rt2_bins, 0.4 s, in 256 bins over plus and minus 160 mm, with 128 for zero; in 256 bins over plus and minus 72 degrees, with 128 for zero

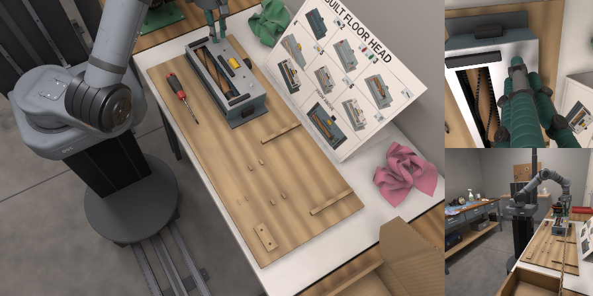R -44 493 114, 4 8 -100, -62 78 4, 21. Base. Camera 652 127 894, -39 22 -89, 49 87 0

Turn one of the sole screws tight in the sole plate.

0 129 131 127 121 131 193 214 128 128 128
